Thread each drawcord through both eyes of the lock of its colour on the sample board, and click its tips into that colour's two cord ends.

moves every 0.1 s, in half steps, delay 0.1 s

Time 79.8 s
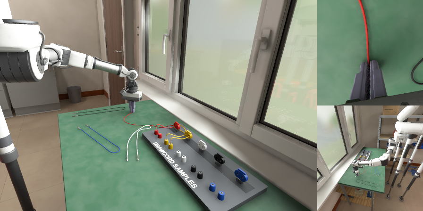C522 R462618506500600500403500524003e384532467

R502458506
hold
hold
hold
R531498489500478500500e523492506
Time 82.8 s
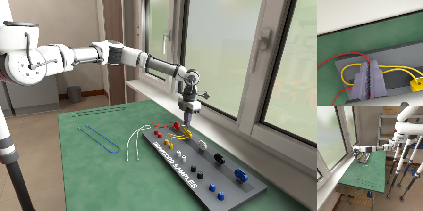C522 R536608448500600500549500413003e449527456

R496502498
R492502496
R491500497
R491498497
R487500495
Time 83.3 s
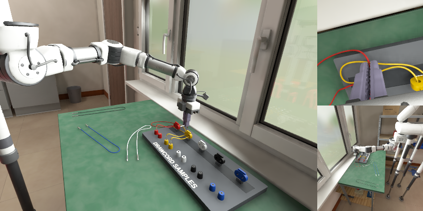C522 R535608447500600500549500413003e448527457

R486500493
R484500491
R480500489
R478500489
R480500489
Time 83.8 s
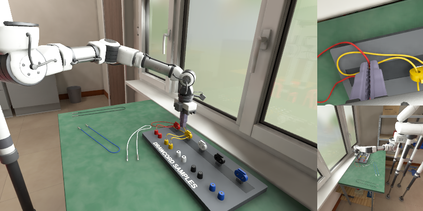C522 R530608445500600500549500413003e445526459

R490500492
R496500498
hold
hold
R500500500500500500511
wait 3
